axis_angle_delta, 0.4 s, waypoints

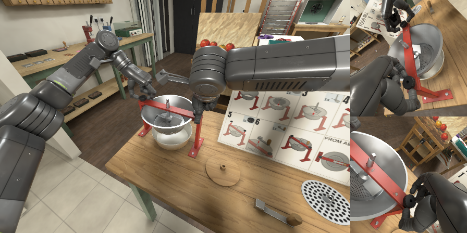R 522 -4 986, 0 0 -100, 100 -9 0, 21, tips 16 22 106, 17 72 108, 7 44 74, -10 40 66, -21 39 59. L 598 215 987, 0 -1 -100, 7 100 -1, 16, tips 21 -25 106, 17 -69 107, 6 -44 64, -10 -42 57, -22 -41 51. Base. Camera 160 15 1284, 75 13 -64, 15 -99 -2

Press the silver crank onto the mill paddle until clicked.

right position: 0.0 0.0 0.6; thumb: 0.0 0.0 0.0; index: 0.0 0.0 0.0; middle: 0.0 0.0 0.0; ring: 0.0 0.0 0.0; little: 0.0 0.0 -0.1
left position: -0.1 0.0 0.6; rotation: 0.58 -0.30 -0.76 0.7; gripper: 2.1; thumb: -0.4 0.3 0.0; index: -0.1 -0.4 0.0; middle: 0.0 0.1 0.9; ring: 0.0 0.2 0.7; little: 0.0 0.2 0.6
base: 0.0 0.0 0.0
